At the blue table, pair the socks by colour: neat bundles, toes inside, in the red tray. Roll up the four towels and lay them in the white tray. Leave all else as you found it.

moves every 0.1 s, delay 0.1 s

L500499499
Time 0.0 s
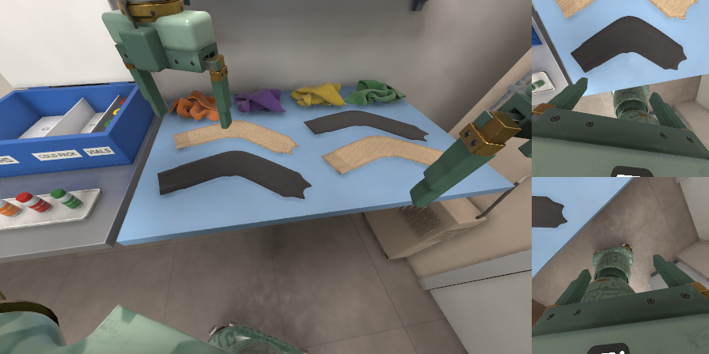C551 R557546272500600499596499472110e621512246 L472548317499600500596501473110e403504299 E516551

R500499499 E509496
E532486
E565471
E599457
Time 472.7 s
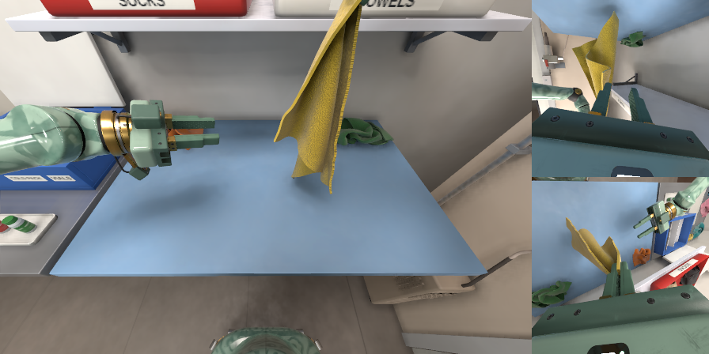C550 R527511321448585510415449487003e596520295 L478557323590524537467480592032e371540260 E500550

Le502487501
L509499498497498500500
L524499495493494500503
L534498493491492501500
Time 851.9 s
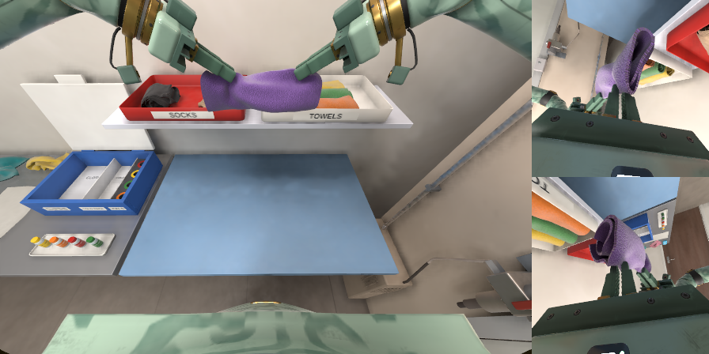C550 R518540345427562529470508405006e615530291 L486540344573563528468495595007e391528290 E500550

B481515500
B489509500
hold
hold
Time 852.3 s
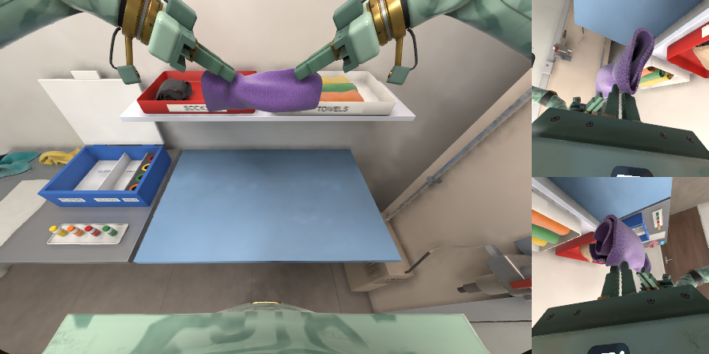C550 R518540345427562529470508405006e615530291 L486540344573563528468495595007e391528290 E500550

hold
L500499499
hold
hold
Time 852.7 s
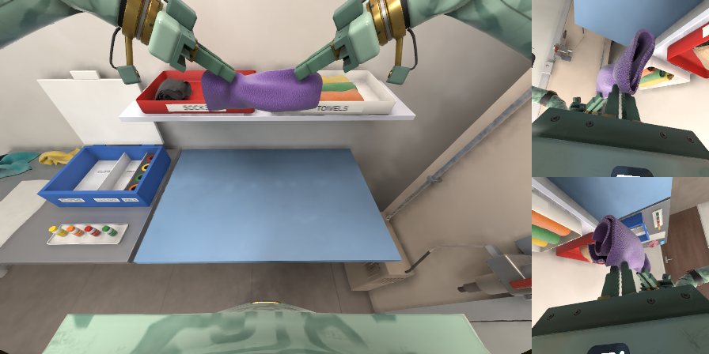C550 R518540345427562528470508405006e614530291 L486540344573563528468495595007e390528289 E500550

hold
hold
hold
hold
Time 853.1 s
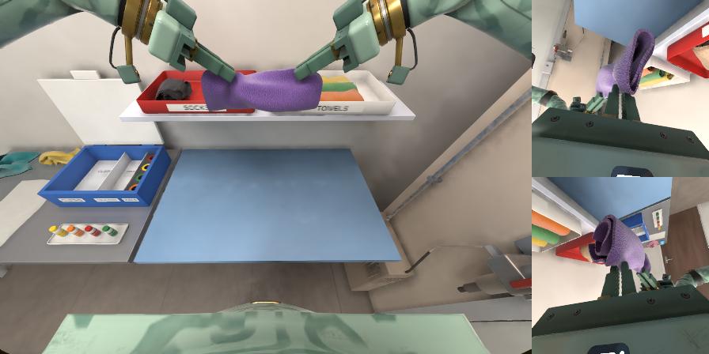C550 R518540345427562528470508405006e614530291 L486540344573563528468495595007e390528289 E500550

R500500499 L500500499
R500504500e500506501 L500504500e501506502
R500509500e500514503 L500509500e500515503
R500515500e500520504 L500515500e501520505
R500519500e500523504 L500518500e500523504
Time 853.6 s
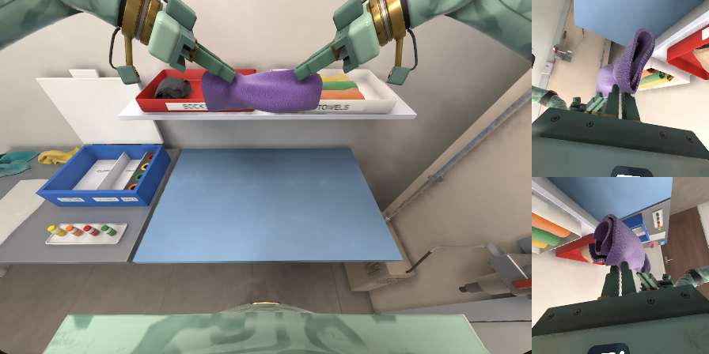C550 R518540344427562529470508405006e614531291 L486540344573563528468495595007e390528290 E500550

R500522500e501526505 L500522500e499527505
R500526500e501530505 L500527500e499531505
R500525500e501528504 L500525500e498528505
R500521500e501523504 L500520500e499523504
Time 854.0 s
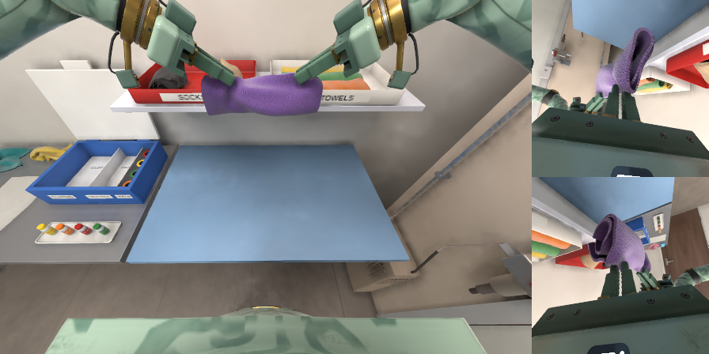C550 R518541342427562529470508405006e615534291 L486541342573563528468495595007e390532289 E500550

R500520499499500500500e501522504 L500520499e499523504
R500518499e501521504 L500519499499500500500e499522504
R500517500e501520504 L500518500e499520504
R500518500e501521504 L500517500e499521505
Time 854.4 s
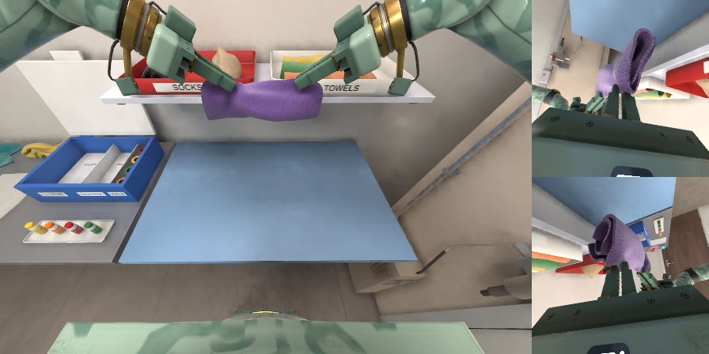C550 R518542340427562528470507405006e615536290 L486543340573563528468495595007e389534289 E500550

R500519499e501522505 L500518499e499522505
R500520499e501523505 L500520499e498524505
R500522499e501525505 L500522500e498526505
R500519500e501522505 L500520500e499523505
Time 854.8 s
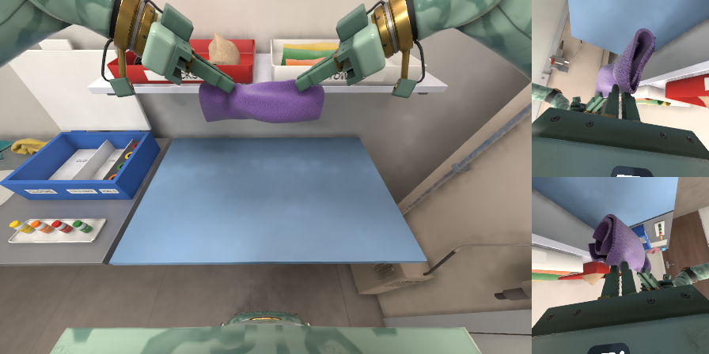C550 R518542337427562528470507405006e616536289 L486542337573563527468496595007e389534287 E500550

R500517500e501520505 L500518499e499521505
R500519499e501522505 L500519499e498523505
R500519499e501522505 L500518499e499521505
R500518500e501520505 L500517500e499520505
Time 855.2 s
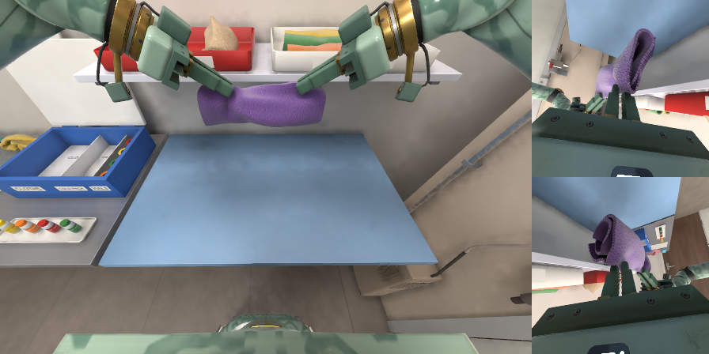C550 R518542334427562528470508405006e616538288 L486542334573563527468496595007e388536286 E500550

R500516499e501519505 L500517499e499520505
R500516499e501520505 L500517499e499520505
R500516499e501519505 L500516499e499519505
R500516499e501519506 L500516499e499519506
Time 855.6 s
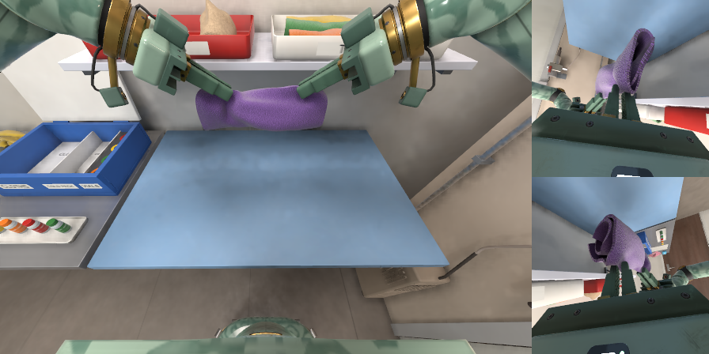C550 R518542331427562528470508405006e617540287 L486542331573563527468496595007e388538286 E500550

R499518499500499500500e501522507 L500519499e499523507
R499520499e501524507 L500520499e499524507
R500519499e502523506 L500518499e499523507
R500517498e502523507 L500517498e499523507
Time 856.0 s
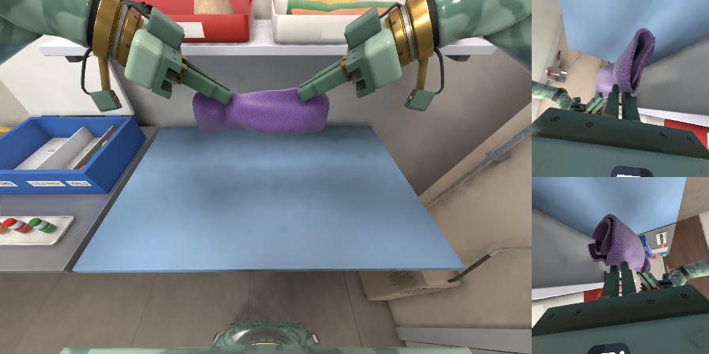C550 R518541327427562528470507405006e617540286 L486542327573563527468496595007e387539284 E500550

R500515498e501522508 L500515498e500522508
R500512499e500519508 L500512499e500519508
R500506498e500512505 L500506498501501500500e501513506
R500501497501500500500e499504502
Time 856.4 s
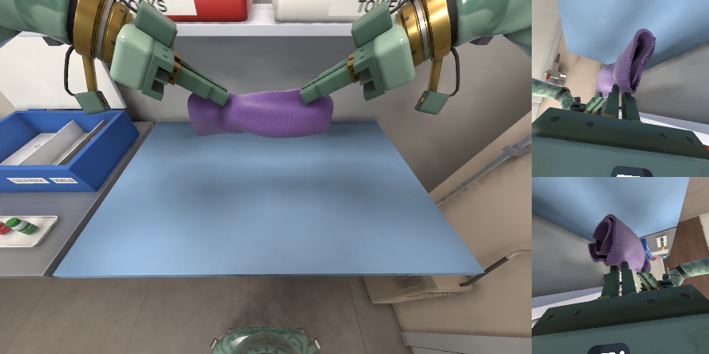C550 R518539322427562528470508405006e618539284 L486539322573563528468496595007e387538282 E500550

hold
hold
R500501501
L500500500
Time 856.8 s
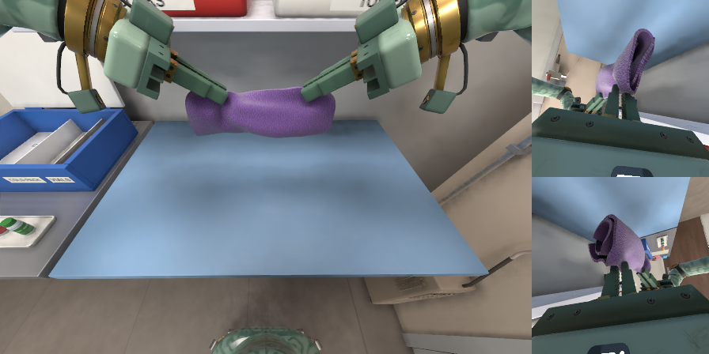C550 R518538321427562529470508405006e618539284 L486538321573563528469495595007e387538283 E500550

hold
hold
hold
R500478489 L500478490
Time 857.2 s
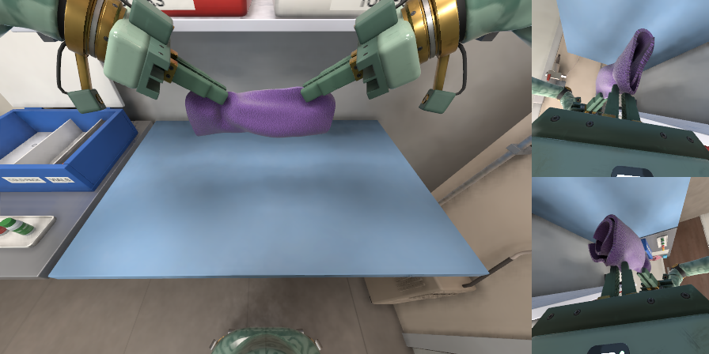C550 R518538321427562529470508405006e618539284 L486538321573563528469495595007e387538283 E500550

R500459481 L500460481
R500467483 L500468483
R500498493 L501498493
R500561503 L501560503
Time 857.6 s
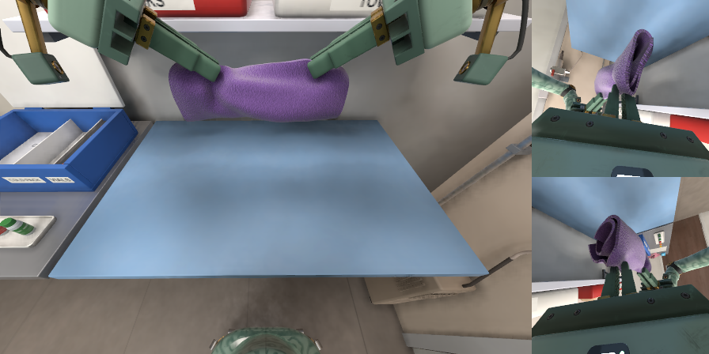C550 R518528317427562529470509405006e616533284 L486528316573562528468494595007e388532283 E500550

R500600504 L500599504500500500500
R500538499 L500538499
R501451496 L499451496
R501438495 L499439495
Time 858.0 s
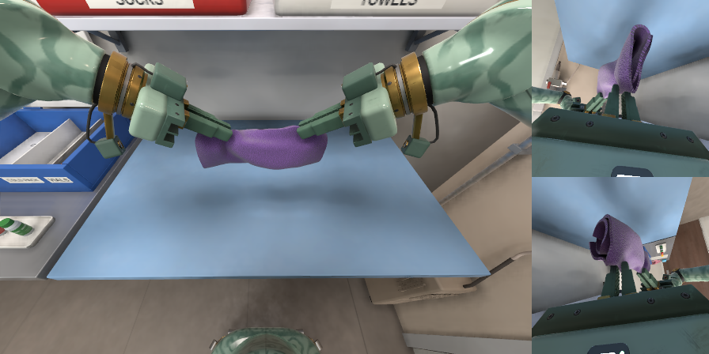C550 R518550316427562528470508405006e621545280 L486550316573563528468495595007e384544278 E500550

R499475497 L500476497
hold
R500501501
hold
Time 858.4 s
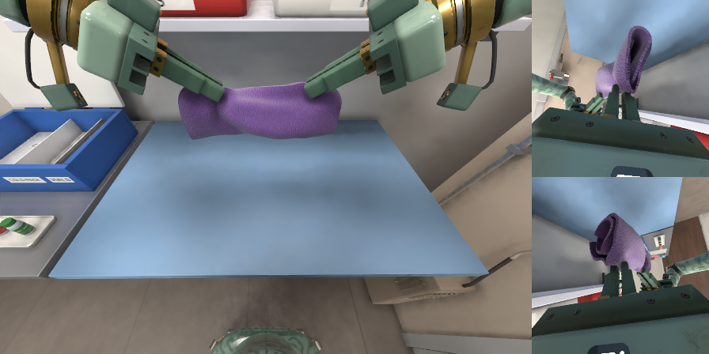C550 R518535316427562529470508405006e618537283 L486535316573563528468495595007e387536282 E500550

hold
hold
L500500500
hold
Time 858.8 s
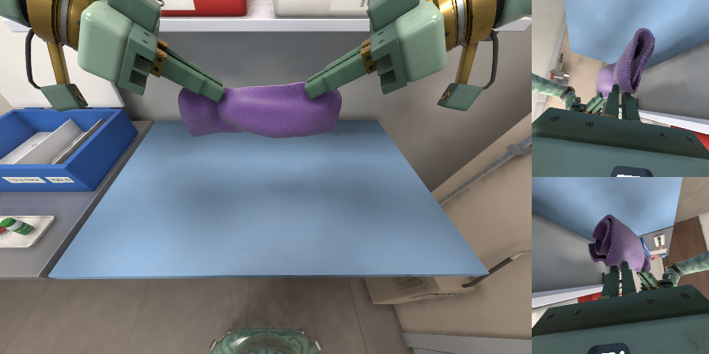C550 R518535316427562529470508405006e618537283 L486535316573563528468494595007e387536282 E500550

hold
hold
L501500500
hold
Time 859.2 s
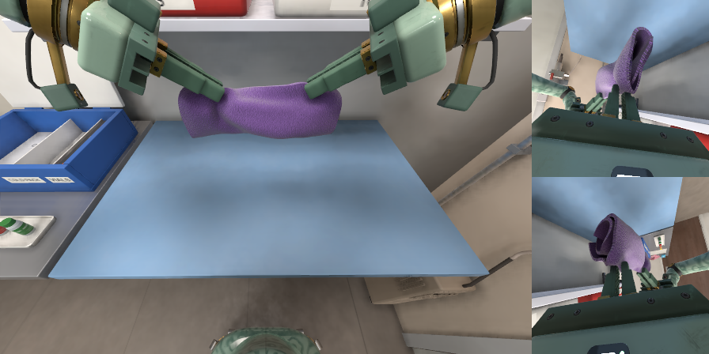C550 R518535316427562529470508405006e618537283 L486535316573563528468494595007e387536282 E500550

hold
hold
R500502500496502502500 L500502500496497498500
R500505501492505505500 L500505501492493495500
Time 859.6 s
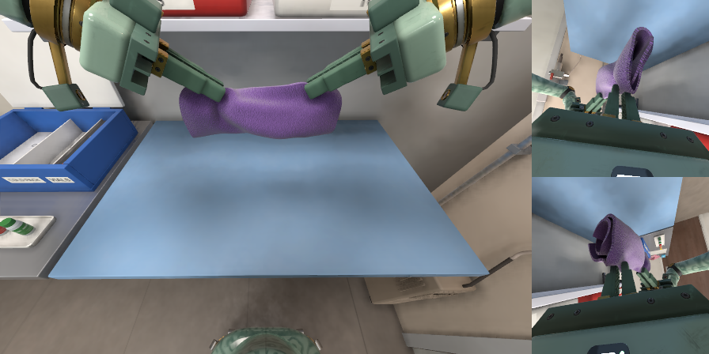C550 R518535316427562529470508405006e618537283 L486535316573563528468494595007e387536282 E500550

R500507501489508509500 L500507501488491491500
R501508501486511513500 L499508501486489488500
R501509501483512517500 L499508501484487484500
R501509501480513521500 L500509501481486480500
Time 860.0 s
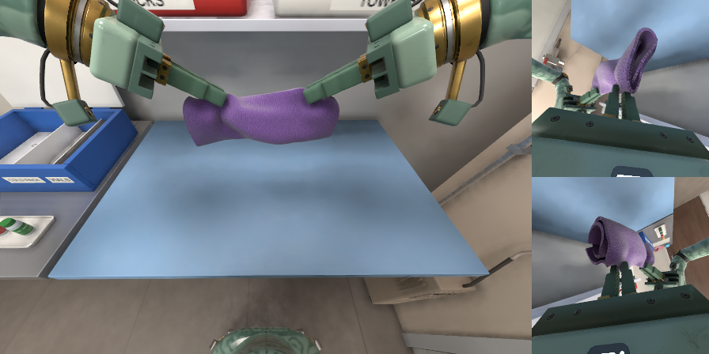C550 R518537317423557528459490409006e620543282 L486538317577558528457514589007e385541281 E500550

R501510502476513524500 L500510502477486476500
R501510502473513527500e511530481 L500510502475486473500e488530479
R501511502470512528500 L500510502472487472500
R501511502467511528500 L499510502469488472500
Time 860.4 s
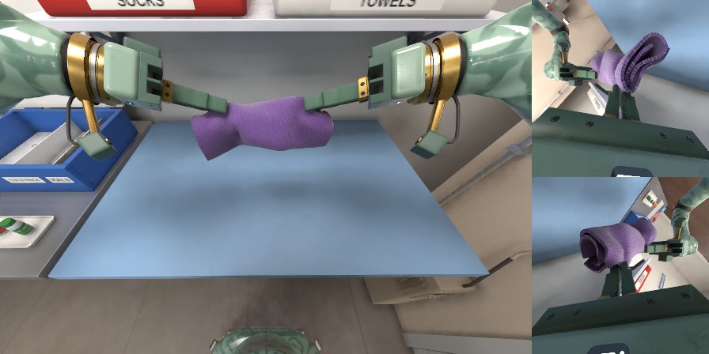C550 R519542318412538528454446429006e624555275 L486542317587539529452555569006e380553274 E500550

R501511502464510527500 L499511502465490473500
R500511502461509525500 L500512502462491475500
R500512502459508521500 L500512502460492479500
R500512502457507517500 L500511502458492482490
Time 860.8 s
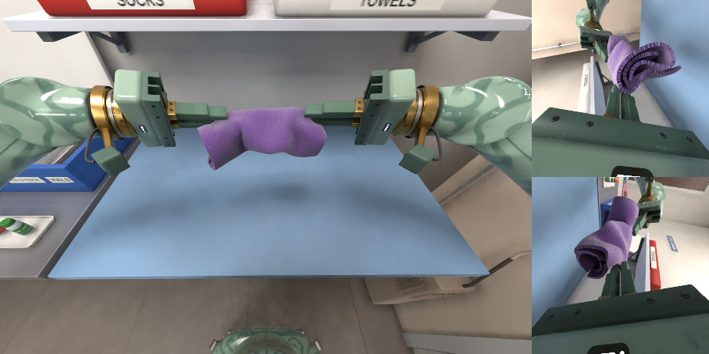C550 R519546318405517528476406475005e626567267 L486547318594518529475594524005e378564266 E500550

R500511502456507514500 L500511502457493485500
R500511502456506513500 L500511502456494486500
R500511502456506513500 L500511502456494487500
R500511502457506513500 L500510502457494487500
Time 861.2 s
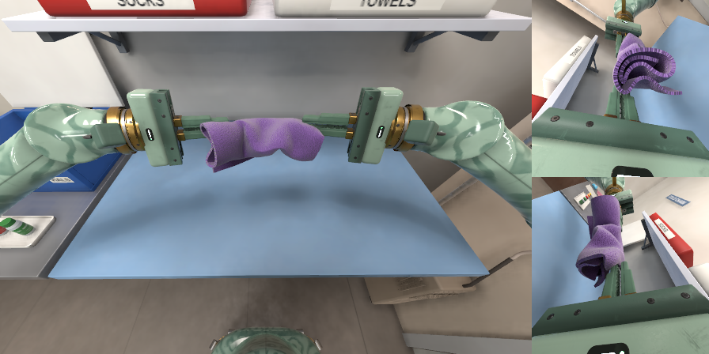C550 R519551320405514528498408538005e626570265 L486552319595513530499592461004e378568264 E500550

R500510501458506512500 L500509501458494488500
R500509501459506512500 L500509501459494488500
R500509501461506512500 L500509501461494488500
R500509501464505511500 L500508501463495489500
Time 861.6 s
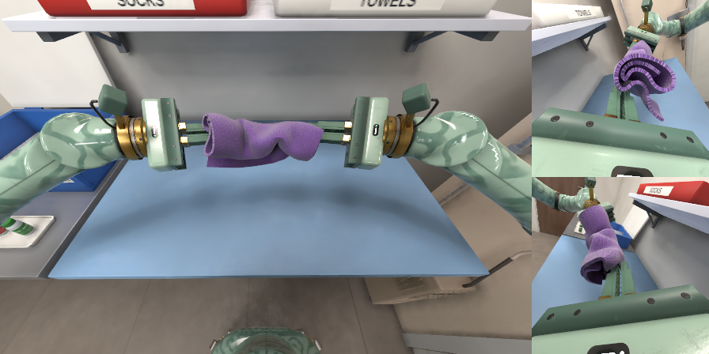C550 R519556320405514528518449584005e626571264 L486556320594514530519551416004e378569263 E500550

R500507501467504510500 L501508501467495490500
R500506501471504509500 L501506501471496491500
R500503500482503505500 L500503500482497494500
R500501500494501502500
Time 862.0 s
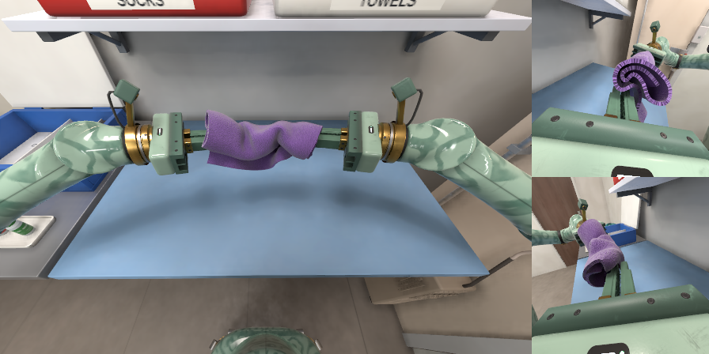C550 R519559321405514528527492596004e626572264 L486559321594514530529508405004e378569263 E500550

L500500499
hold
R500499499
hold
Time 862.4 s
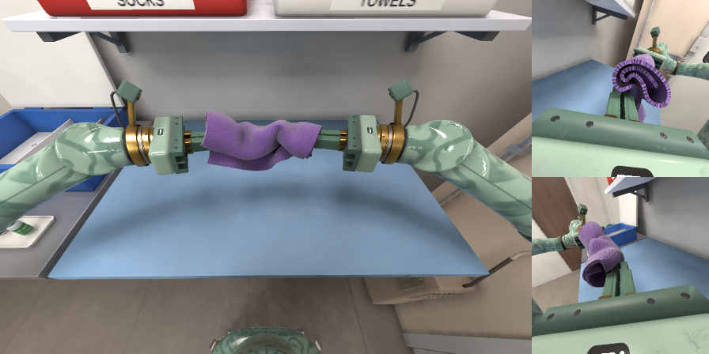C550 R519560321405514528529503596004e626572264 L486560321594514530531496405004e378569263 E500550

R500503502500500499500 L500503502500501501500
R501518512500498495500 L499518513500502506500
R501534524500497490500 L499533524501503511500
R500544532501497485500 L499544532501504515500
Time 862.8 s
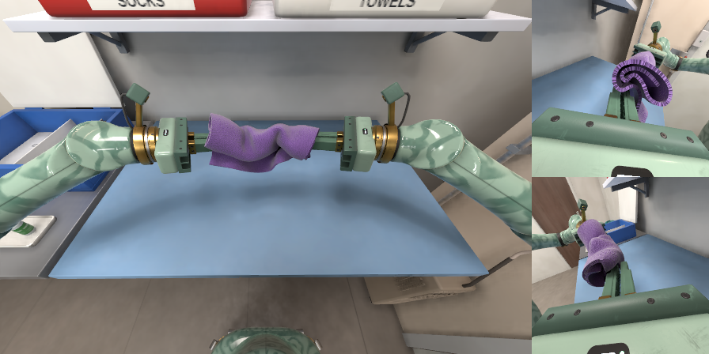C550 R519565325405519527527501596004e625573265 L486565325594519528529498404004e379570264 E500550

R500548533502496483500 L499548533502504517500
R500548529502495483500 L499548529503505517500
R500546524503494483500 L499545524503506516500
R500540516504494484500 L500539516504507515500
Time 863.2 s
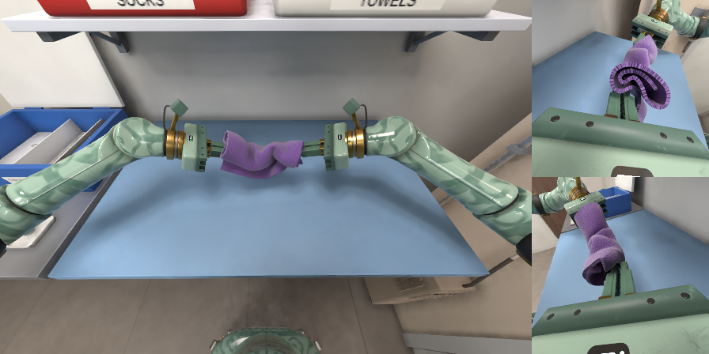C550 R519585338410539521519493598004e618575273 L486585337589539522521507403004e386572273 E500550

R501534506505494486500 L500533506505507514500
R501527492506493488500 L499527493506506512500
R501522481507492490500 L499523482507506510500
R500517474507492492500 L499518474507507508500
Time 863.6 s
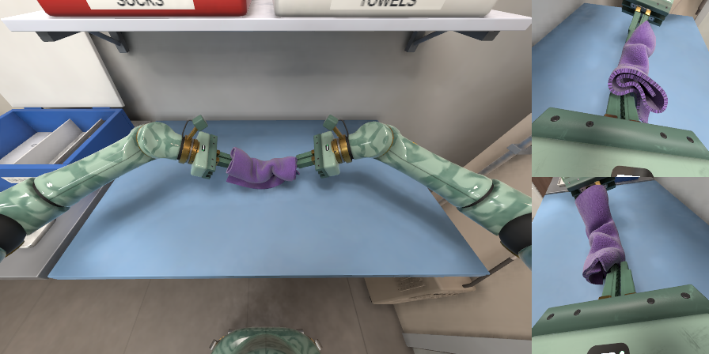C550 R519599338417554515507483598004e614574278 L485599338583554517509517402004e390572277 E500550

R500514471507493494500 L500513470506508507500
R500509472505495495500 L500509472505506505500e490495492
R501506476503496496500 L501506477504504503500
R500502487502498498500 L500503487
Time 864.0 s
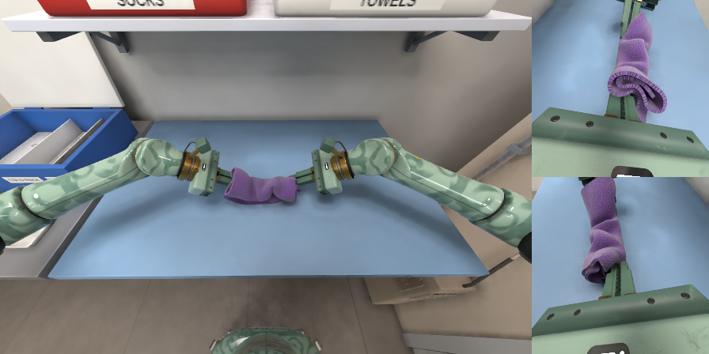C550 R519604327421560513497474597004e618574274 L485604327579559515498526404004e386571274 E500550

L500501495
R500500499
hold
hold
R500499500500500500514 L500499499500500501514
